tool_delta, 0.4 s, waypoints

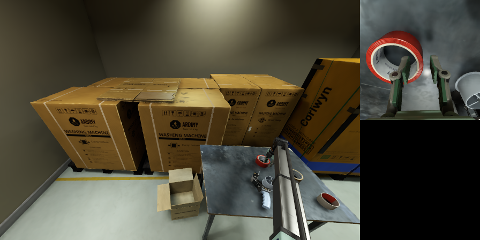R 728 833 649, 0 100 0, 20 0 -98, 36. Base. Camera 885, 0 53 85, 100 0 0

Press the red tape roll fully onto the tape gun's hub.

R500500500500500500464 B500500500
